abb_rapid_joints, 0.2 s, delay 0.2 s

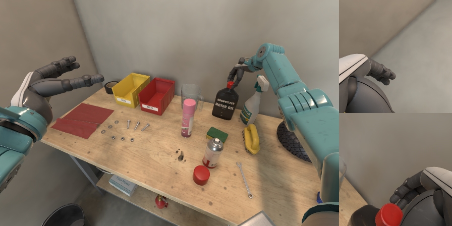R joints 65 47 -16 40 48 -67 4, 596 -587 226, 11 22 -97, 89 -45 0, 47, tips 15 16 124, 21 77 125, 4 78 125. L joints 44 24 -40 139 2 -67 132, 458 22 465, 44 -90 7, -90 -44 -3, 96, tips 15 12 123, 21 -106 124, 4 -106 125. Torso joints 436. Camera 109 -33 601, 70 -30 -66, -39 -92 0
T_ROB_R: MoveAbsJ [65.3,47.1,-15.9,40.4,48.1,-67.3,4.1], vmax, fine, tool0;
T_ROB_R: g_MoveTo 46.9;
T_ROB_R: Set_thumb [15.4,15.5,124.3];
T_ROB_R: Set_index [21.1,77.3,125.2];
T_ROB_R: Set_middle [4.0,77.5,125.0];
T_ROB_L: MoveAbsJ [44.3,23.9,-39.6,138.6,1.8,-66.7,131.8], vmax, fine, tool0;
T_ROB_L: g_MoveTo 96.0;
T_ROB_L: Set_thumb [15.1,11.9,123.1];
T_ROB_L: Set_index [21.2,-105.6,124.3];
T_ROB_L: Set_middle [4.1,-106.1,125.3];
Set_torso [435.6];

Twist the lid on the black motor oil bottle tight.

T_ROB_R: MoveAbsJ [66.4,46.8,-15.7,38.3,49.3,-67.3,0.3], vmax, fine, tool0;
T_ROB_R: g_MoveTo 43.7;
T_ROB_R: Set_thumb [15.4,18.5,124.3];
T_ROB_R: Set_index [21.1,75.4,125.2];
T_ROB_R: Set_middle [4.0,75.5,125.0];
